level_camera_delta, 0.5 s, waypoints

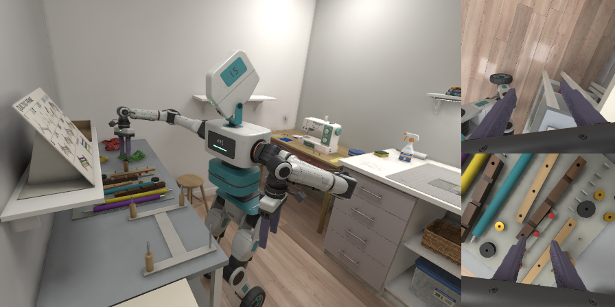R -602 546 1314, 1 99 -14, -86 8 50, 44. L 166 535 644, 0 100 0, -54 0 -84, 80. Base. Camera 709, 2 35 94, 100 -7 0

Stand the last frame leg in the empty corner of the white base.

R458555594516506501500 L500500500
